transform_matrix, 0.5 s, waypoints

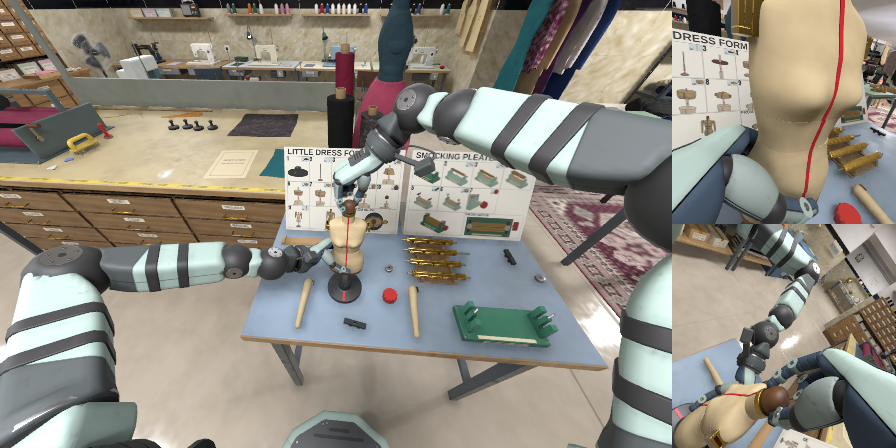R 490 7 327, 0 1 -100, -19 98 1, 4, tips 3 28 105, 24 52 105, 5 37 58, -8 35 52. L 489 3 141, -8 -84 -53, -99 10 -1, 55, tips 13 -9 104, 18 -78 107, 3 -74 105, -11 -74 102. Base. Head 5 44. Camera 136 8 620, 71 6 -70, 8 -100 0
right matrix: -0.981 -0.192 0.002 0.490 -0.192 0.981 0.007 0.007 -0.003 0.007 -1.000 0.327; gripper: 0.004; thumb: 0.003 0.028 0.105; index: 0.024 0.052 0.105; middle: 0.005 0.037 0.058; ring: -0.008 0.035 0.052
left matrix: -0.060 -0.995 -0.081 0.489 -0.532 0.100 -0.841 0.003 0.845 -0.007 -0.535 0.141; gripper: 0.055; thumb: 0.013 -0.009 0.104; index: 0.018 -0.078 0.107; middle: 0.003 -0.074 0.105; ring: -0.011 -0.074 0.102
base: 0.000 0.000 0.000
head: 0.080 0.773

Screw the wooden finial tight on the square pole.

right matrix: -0.982 -0.191 0.001 0.490 -0.191 0.981 0.006 0.007 -0.003 0.005 -1.000 0.327; gripper: 0.000; thumb: 0.016 0.038 0.101; index: 0.015 0.043 0.101; middle: 0.005 0.037 0.057; ring: -0.008 0.035 0.051
left matrix: -0.048 -0.996 -0.075 0.490 -0.527 0.089 -0.845 0.003 0.849 -0.001 -0.529 0.141; gripper: 0.040; thumb: 0.012 -0.022 0.103; index: 0.017 -0.078 0.108; middle: 0.003 -0.067 0.105; ring: -0.011 -0.073 0.102
